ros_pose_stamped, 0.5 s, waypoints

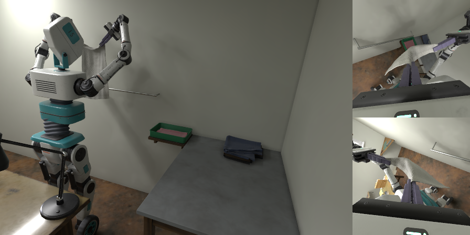R 373 -96 714, -5 73 -69, 29 -65 -71, 3. L 372 108 713, 12 -73 -67, -28 -67 69, 3. Base. Camera -1053 -1213 751, 90 30 -32, 34 -94 6
right_pose: {position: {x: 0.3732, y: -0.0958, z: 0.7137}, orientation: {x: -0.907, y: -0.142, z: -0.035, w: 0.395}}
right_gripper: {position: 0.0031}
left_pose: {position: {x: 0.3723, y: 0.1076, z: 0.7127}, orientation: {x: 0.907, y: -0.107, z: 0.111, w: 0.392}}
left_gripper: {position: 0.0032}
base: {forward: 0.0000, left: 0.0000, turn_left: 0.000}

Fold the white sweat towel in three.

right_pose: {position: {x: 0.3732, y: -0.0958, z: 0.7138}, orientation: {x: -0.907, y: -0.142, z: -0.035, w: 0.396}}
right_gripper: {position: 0.0000}
left_pose: {position: {x: 0.3723, y: 0.1076, z: 0.7127}, orientation: {x: 0.907, y: -0.107, z: 0.110, w: 0.392}}
left_gripper: {position: 0.0035}
